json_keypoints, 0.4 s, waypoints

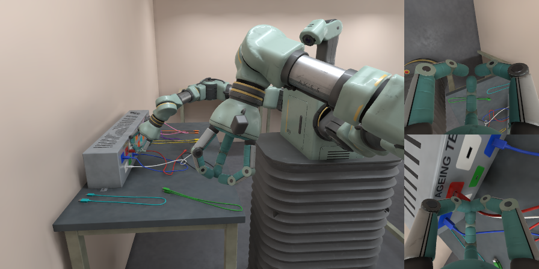R 699 -184 104, 58 -6 -81, -80 10 -59, 0, tips 0 -7 132, 6 1 133, -7 2 132. L 420 410 269, 36 13 -93, 87 32 38, 12, tips 0 14 132, 12 -7 132, -12 -7 133. Base. Camera 459 829 487, -4 -95 -30, -100 4 -2
{"right": {"points": [629.4, -177.5, 201.4, 707.5, -185.1, 110.1, 691.4, -183.2, 98.4], "thumb": [0.0, -7.3, 132.4], "index": [6.5, 0.7, 133.1], "middle": [-6.8, 1.5, 131.7]}, "left": {"points": [377.3, 395.1, 379.7, 434.0, 415.3, 274.7, 405.8, 404.9, 262.5], "thumb": [0.0, 14.4, 132.5], "index": [12.2, -7.1, 132.5], "middle": [-12.1, -7.3, 132.6]}, "base": [0.0, 0.0, 0.000]}

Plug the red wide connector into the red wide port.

{"right": {"points": [634.8, -174.8, 198.5, 720.8, -183.3, 112.9, 689.2, -179.5, 89.9], "thumb": [0.0, 10.2, 117.0], "index": [-20.5, -11.4, 105.0], "middle": [17.0, -9.5, 108.2]}, "left": {"points": [377.2, 394.9, 379.8, 434.0, 415.3, 274.8, 405.6, 404.8, 262.5], "thumb": [0.0, 14.4, 132.6], "index": [12.2, -7.3, 133.0], "middle": [-12.1, -7.5, 133.1]}, "base": [0.1, 0.0, 0.000]}
